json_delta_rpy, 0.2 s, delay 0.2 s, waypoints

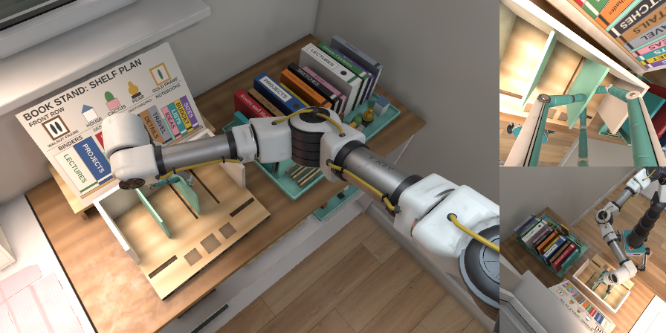R 586 -488 151, -13 -24 -96, -65 -72 27, 26, tips 0 2 195, 24 15 199, -24 15 200. Base. Camera 318 -43 1007, 8 -51 -85, -99 -16 0

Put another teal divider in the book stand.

{"arm": {"position": {"x": 0.0, "y": -0.6, "z": 0.1}, "rotation": {"roll": -1.2, "pitch": 1.4, "yaw": 0.0}, "grip": 0.14, "thumb": {"thumb_x": 0.0, "thumb_y": 12.3, "thumb_z": -5.5}, "index": {"index_x": -4.4, "index_y": -10.7, "index_z": -2.6}, "middle": {"middle_x": 3.5, "middle_y": -10.4, "middle_z": -2.2}}, "base": {"forward": 0.0, "left": -0.9, "turn_left": 0.0}}
